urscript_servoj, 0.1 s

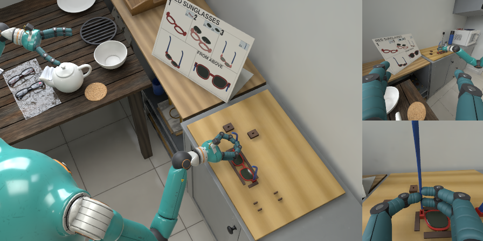R joints 35 27 10 115 -20 -65 129, 610 -450 883, 82 -52 -24, -53 -85 1, 0, tips 0 -11 129, 12 5 130, -12 5 130. L joints 46 62 18 97 -60 73 -137, 541 274 1068, 38 -90 -20, -93 -37 -5, 126, tips 0 75 145, 12 -74 147, -12 -74 147. Torso joints 390. Base. Camera -131 -727 2322, 43 30 -85, 53 -85 -3
servoj([0.6117, 0.4696, 0.1793, 2.0070, -0.3521, -1.1275, 2.2505]) # right
rq_move(255) # right
set_thumb([0.000, -0.011, 0.129]) # right
set_index([0.012, 0.005, 0.130]) # right
set_middle([-0.012, 0.005, 0.130]) # right
servoj([0.8075, 1.0796, 0.3139, 1.6963, -1.0428, 1.2741, -2.3839]) # left
rq_move(0) # left
set_thumb([0.000, 0.075, 0.145]) # left
set_index([0.012, -0.074, 0.147]) # left
set_middle([-0.012, -0.074, 0.147]) # left
set_torso([0.390])
set_base([0.000, 0.000, 0.0000])

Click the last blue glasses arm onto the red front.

servoj([0.6176, 0.4626, 0.1764, 2.0005, -0.3670, -1.1305, 2.2548]) # right
set_thumb([0.000, 0.007, 0.116]) # right
set_index([0.012, -0.009, 0.119]) # right
set_middle([-0.012, -0.011, 0.120]) # right
